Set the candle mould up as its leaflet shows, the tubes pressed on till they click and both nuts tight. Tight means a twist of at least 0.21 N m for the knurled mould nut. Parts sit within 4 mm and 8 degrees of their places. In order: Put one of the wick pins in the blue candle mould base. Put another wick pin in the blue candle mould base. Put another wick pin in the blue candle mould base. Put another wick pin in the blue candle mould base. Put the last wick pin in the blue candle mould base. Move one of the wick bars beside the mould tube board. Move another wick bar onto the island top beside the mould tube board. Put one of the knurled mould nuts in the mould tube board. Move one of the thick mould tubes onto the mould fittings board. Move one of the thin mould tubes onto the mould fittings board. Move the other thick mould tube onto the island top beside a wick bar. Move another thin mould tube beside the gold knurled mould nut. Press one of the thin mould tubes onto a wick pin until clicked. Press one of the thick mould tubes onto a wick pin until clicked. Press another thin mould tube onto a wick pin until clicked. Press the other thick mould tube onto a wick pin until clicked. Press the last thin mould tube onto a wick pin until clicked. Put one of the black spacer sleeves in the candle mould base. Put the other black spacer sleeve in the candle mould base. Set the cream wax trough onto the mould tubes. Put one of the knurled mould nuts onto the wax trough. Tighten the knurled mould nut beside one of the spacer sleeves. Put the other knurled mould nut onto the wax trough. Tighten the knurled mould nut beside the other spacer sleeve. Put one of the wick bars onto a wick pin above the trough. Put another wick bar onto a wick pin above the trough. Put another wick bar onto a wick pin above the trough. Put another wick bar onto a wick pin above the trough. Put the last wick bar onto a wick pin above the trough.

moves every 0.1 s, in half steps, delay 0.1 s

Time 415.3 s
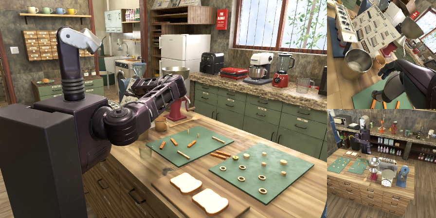C519 R477607546500600500535500594036t512515604i520564606m506564605r491534556l482533550e511551471

R621536448e578518425
R620536450
R620536450498498499500
R623536449
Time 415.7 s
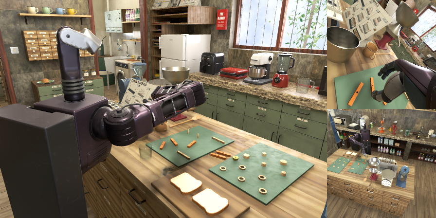C519 R501614536500600500534500594036t512515604i520564606m506564605r491534556l482533550e527555457

R623536449e547520423
R623538449500498500500e540516424
R623536449
R620536450
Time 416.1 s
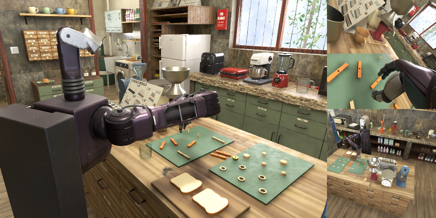C519 R526622526500600500533500594036t512515604i520564606m506564605r491534556l482533550e536559442

R620534450
R622536451500498500500
R623536449
R623536449e506524474
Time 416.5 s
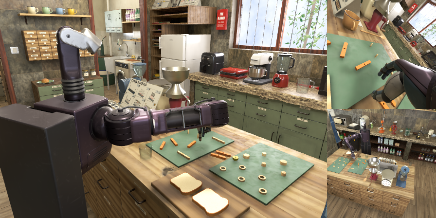C519 R550629517500600500532500595036t512515604i520564606m506564605r491534556l482533550e541564431

R623536449501498498500
R619534451
R611532453
R587524463
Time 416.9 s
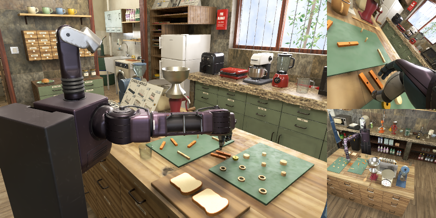C519 R574636507499600500531500595036t512515604i520564606m506564605r491534556l482533550e541571427

R563518472499498497500
R534510485
R513504494
hold
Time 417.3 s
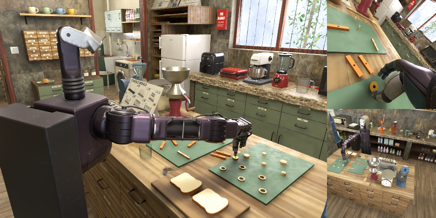C519 R588641501500600500530500595036t512515604i520564606m506564605r491534556l482533550e539578431

hold
hold
hold
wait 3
R496496500
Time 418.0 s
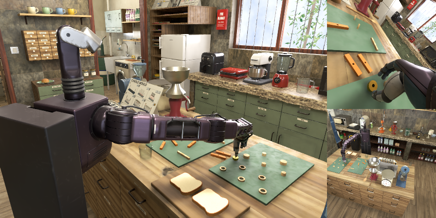C519 R588641501500600500530500595036t512515604i520564606m506564605r491534556l482533550e539578432

hold
hold
hold
R497514498
R496530500502500501500
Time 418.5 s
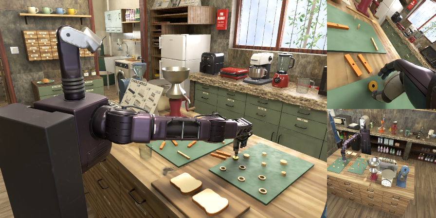C519 R588641501500600500530500595036t512515604i520564606m506564605r491534556l482533550e539578432

R495540501
R497534501
R497520498
hold
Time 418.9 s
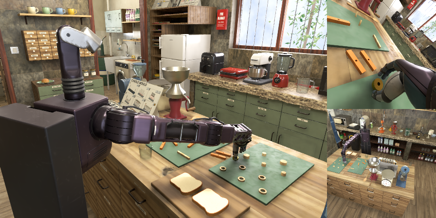C519 R588648501499600500530500595036t512515604i520564606m506564605r491534556l482533550e537583435

hold
hold
hold
R497498501t500505500i499494500m500495500
hold
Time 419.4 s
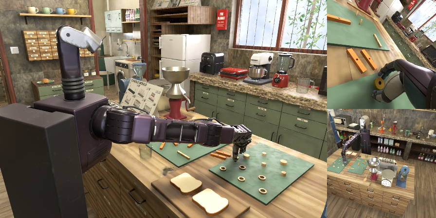C519 R588648501500600500530500595036t512515604i520564606m506564605r491534556l482533550e537584435

Ri500494500m500495500
Rt500504500i500494500m500495500
Ri500494500m500495500
Rt500503500i500494500m500495500
